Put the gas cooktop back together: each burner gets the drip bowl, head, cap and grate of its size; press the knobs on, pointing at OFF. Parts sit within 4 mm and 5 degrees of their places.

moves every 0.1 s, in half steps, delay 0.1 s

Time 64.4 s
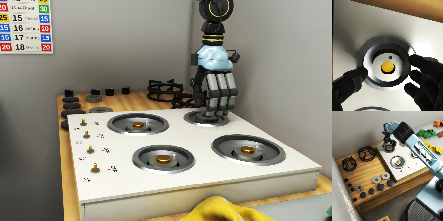C517 R531561476500600498546498411077t500451676i530547678m500551678r470547678e439421466

Rm500497500
R496500501500498500500t500498500i500502500m500499500r500502500
R478492510500488500500t500495500i500506500m500504500r500506500
R454486524500476500500t500491500i500509500m500508500r500509500
R426484541500458500500t500490500i500510500m500509500r500510500
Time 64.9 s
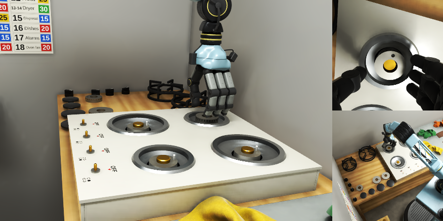C517 R527560478500600498553498415083t500447676i530552678m500553678r470552678e436418466

R408492551499442502500
R404498553499430502500
R404502552501424502500
R409504549501420502500
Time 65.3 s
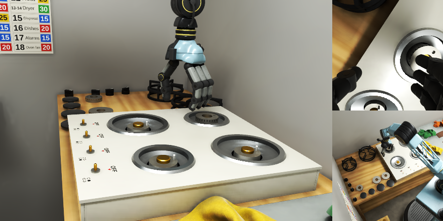C517 R508559488501600498586498448096t500440676i530558678m500559678r470559678e427410464

R411506547501420502500t500499500
R416508547499422502500
R418508545501422502500
R419508543501422502500
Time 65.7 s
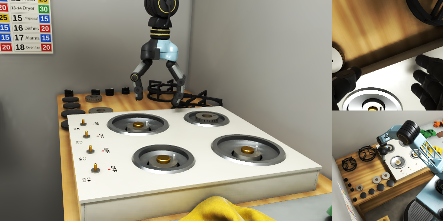C517 R490561498500600498600500503096t500439676i530559678m500559678r470559678e422404461

R419508543502422501500
R412512545500422500500
R411514549501422502500
R406518552501424502500
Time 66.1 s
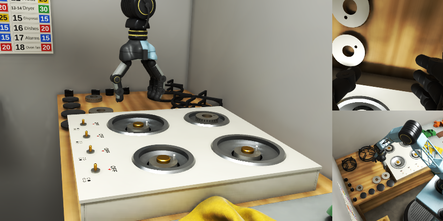C517 R472563507501600499583500556096t500439676i530559678m500559678r470559678e419402460

R404520552502428501500
R400524552500438500500e470506525
R404526552500450500500e470512531
R421530544499472502500e474516532
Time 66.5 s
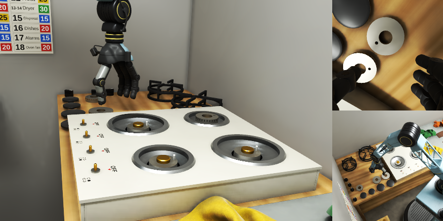C517 R452568518501600499550500587096t500439676i530559678m500559678r470559678e413403465

R441528531e480516527
R468518516502500501500e489510518
hold
hold
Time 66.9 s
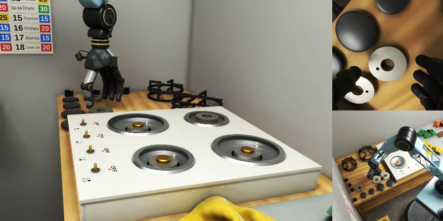C517 R444572522501600500546500589096t500439676i530559678m500559678r470559678e410405469

R502500499
R500504500
R498518499
R498534499
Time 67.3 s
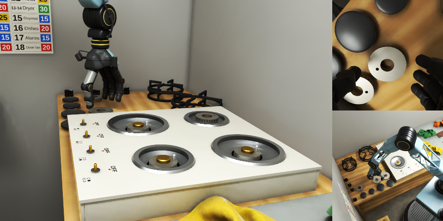C517 R444573522500600500546500589096t500439676i530559678m500559678r470559678e411405469

R500544500
R500540500t500502500i500499500m500498500r500498500
R500524500t500505500i500495500m500495500r500495500
R500512500t500509500i500492500m500492500r500491500
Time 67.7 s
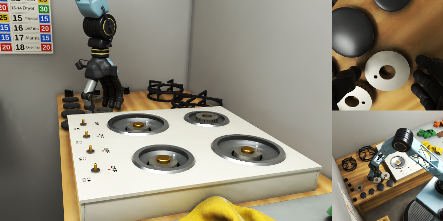C517 R444581522500600500546500589093t500441676i530557678m500557678r470557678e413410473

Rt500510500i500490500m500490500r500489500
Rt500509500i500489500m500489500r500489500
Rt500495500i500495500m500501500r500495500
Ri500495500m500501500r500496500
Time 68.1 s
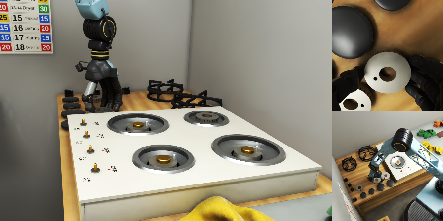C517 R444581522500600500546500589084t500444676i530546678m500552678r470545678e413411473

Rt500506500i500499500m500497500r500499500
Rt500513499i500497499m500493499r500496499
Rt500518498i500495499m500491499r500495499
Rt500514498m500491499
Rt500515498i500493499m500487499r500494499
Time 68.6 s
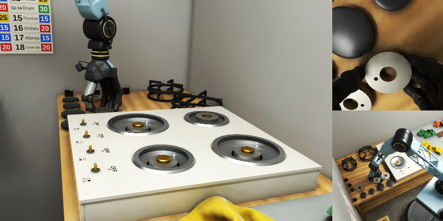C517 R444581522500600500546500589081t500449676i530544678m500553678r470543677e413411473

hold
R501496498r500494500
R501484498500498500500
R506468493500494500500
R521448479500486500500
